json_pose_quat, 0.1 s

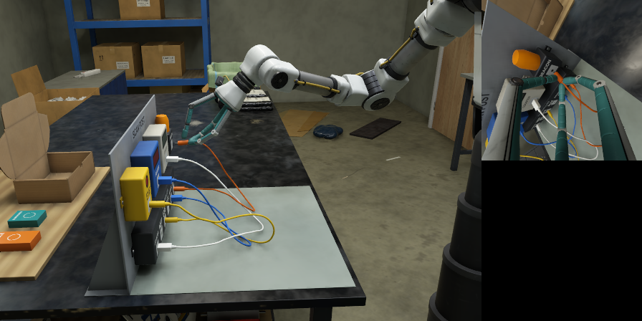R 699 -262 180, 70 12 -71, -70 -13 -71, 10, tips 0 -17 199, 6 6 198, -7 5 198. Camera 453 831 541, 9 -93 -36, -100 -9 -2
{"arm": {"position": [0.699, -0.262, 0.180], "rotation": [0.292, -0.709, 0.593, -0.246], "gripper": 0.010, "thumb": [0.000, -0.017, 0.199], "index": [0.006, 0.006, 0.198], "middle": [-0.007, 0.005, 0.198]}}

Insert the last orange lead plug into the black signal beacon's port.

{"arm": {"position": [0.704, -0.260, 0.178], "rotation": [0.294, -0.713, 0.588, -0.244], "gripper": 0.035, "index": [-0.028, 0.002, 0.183], "middle": [0.027, 0.003, 0.183]}}
